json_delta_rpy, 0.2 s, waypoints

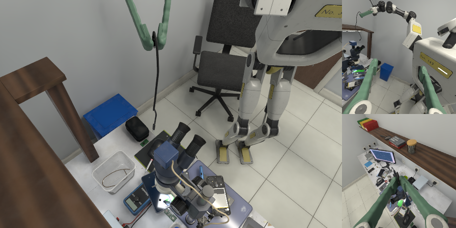R 525 -658 725, 79 15 -60, 18 -98 0, 4. L 416 48 634, -50 -85 -16, -87 48 12, 124. Camera 857 -642 960, -59 5 -81, 0 100 5

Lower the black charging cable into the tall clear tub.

{"right": {"grip": 0.00}}
